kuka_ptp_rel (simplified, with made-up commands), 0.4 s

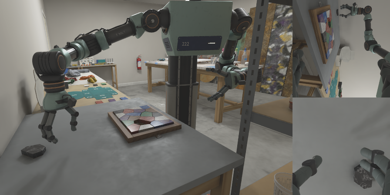R joints -7 71 83 72 -81 26, 393 -606 67, 0 1 -100, 84 -54 0, 68, tips 0 -43 146, 12 42 147, -12 41 147. L joints -41 11 134 89 -83 92, 202 28 162, 0 -99 -15, -4 -15 99, 126, tips 0 75 145, 12 -74 147, -12 -74 147. Torso joints 769. Base. Camera 948 -392 328, -95 13 -27, 14 99 -3

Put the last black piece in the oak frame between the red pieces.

R: PTP_REL {A1 17.67, A2 -7.83, A3 -23.27, A4 -11.03, A5 -4.71, A6 -18.45}
L: PTP_REL {A1 -0.01, A2 0.12, A3 -0.01, A4 0.10, A5 0.08, A6 -0.03}
